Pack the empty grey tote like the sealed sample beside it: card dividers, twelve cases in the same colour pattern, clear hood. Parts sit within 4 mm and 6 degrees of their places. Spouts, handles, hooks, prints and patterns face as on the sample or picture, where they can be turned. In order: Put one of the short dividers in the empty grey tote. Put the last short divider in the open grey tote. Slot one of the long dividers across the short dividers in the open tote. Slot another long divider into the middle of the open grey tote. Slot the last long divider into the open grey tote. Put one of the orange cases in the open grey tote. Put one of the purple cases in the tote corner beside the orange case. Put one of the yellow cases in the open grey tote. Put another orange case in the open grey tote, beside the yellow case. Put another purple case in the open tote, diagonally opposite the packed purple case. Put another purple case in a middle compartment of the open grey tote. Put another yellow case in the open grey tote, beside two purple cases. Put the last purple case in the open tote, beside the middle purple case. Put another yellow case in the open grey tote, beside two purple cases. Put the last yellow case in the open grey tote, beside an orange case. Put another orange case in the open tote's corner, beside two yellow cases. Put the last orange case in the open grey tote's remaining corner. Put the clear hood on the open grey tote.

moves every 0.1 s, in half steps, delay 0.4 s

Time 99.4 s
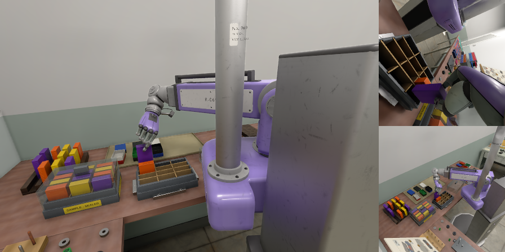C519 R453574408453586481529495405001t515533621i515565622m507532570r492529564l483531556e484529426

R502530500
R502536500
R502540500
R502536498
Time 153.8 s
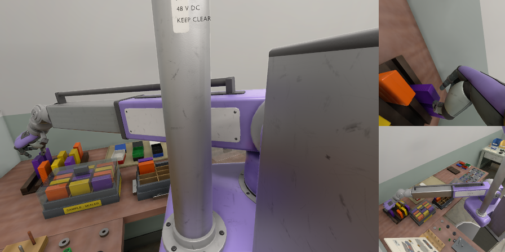C519 R332584418482587546407500464013t515525622i515570623m506537587r492532578l482532570e389536397

Rt500504500i500499500
Rt500504500
Rt500504500i500499500
Rt500499500
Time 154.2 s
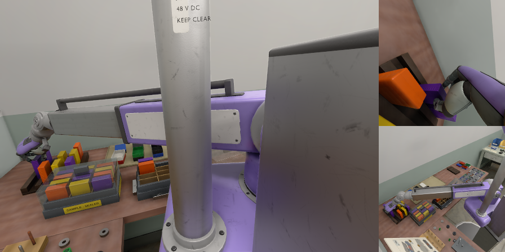C519 R332588418482587546407500464007t515531622i515569623m506537587r492532578l482532570e389540397

Rt500501499i500501500
Rt501506498i501496500m500499498r500499498l500500499
Rt501511496i501491499m500498496r500499496l501499496
Rt501511496i502490498m500498496l502499496
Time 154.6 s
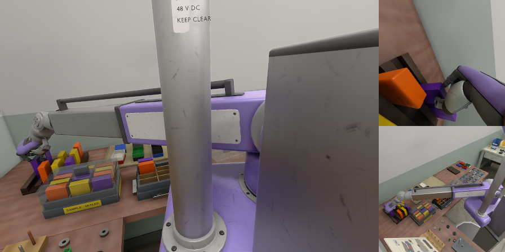C519 R332588418482587546407500464004t515534622i515569623m506537587r492532578l482532570e389540397

Rt501512496i502489498m500498496r500499496l502499496
Ri501489498m500498496r500499496l502500496
R502492498m500499496r500499496l501499496
R502480498m500499496r500499496l501499496
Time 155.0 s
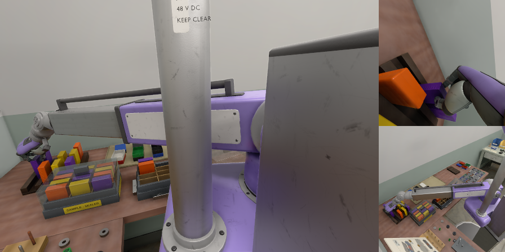C519 R332588418482587546407500464001t516535621i515568623m506535583r492531575l483531567e389540397

R502462498m500499496r500499496l500499496
R502444500m500499496r500499496
R502422500m500499496r500499496l500500498
R502402500m500499496r500499496l500501498
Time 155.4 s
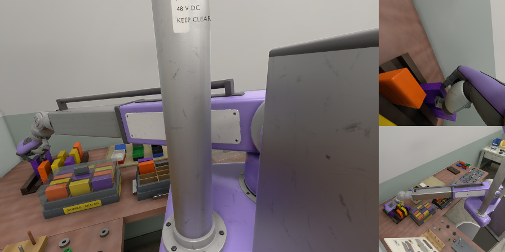C519 R332587418482587546407500464000t515535622i515568623m506534579r492529572l484530562e389539397

R513396494500506500500m500499496r500500496
R539402489500522500500
R565424480500536500500m500500497r500500497
R586452473500542500500
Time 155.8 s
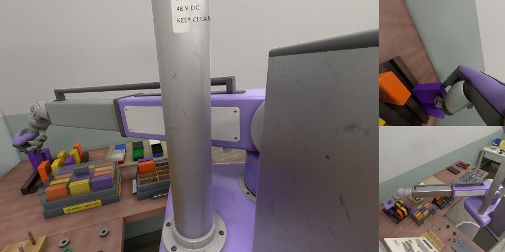C519 R332571418482587546407500464000t515535622i515568623m507532573r492528567l483530558e389527397

R595476469500544500500
R597488469500544500500
R595492471502544500500
R591492472502544498500
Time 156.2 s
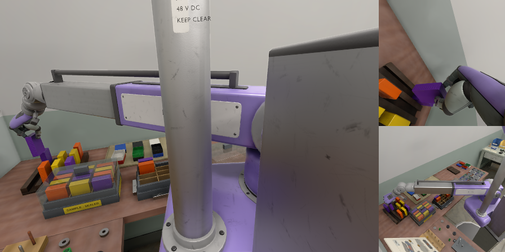C519 R343559415491587549402500482000t515535622i515568623m507532570r492528565l483531557e398514388

R589492472500544498500
R586492473500544498500
R586492475500544500500
R586492475500544500500
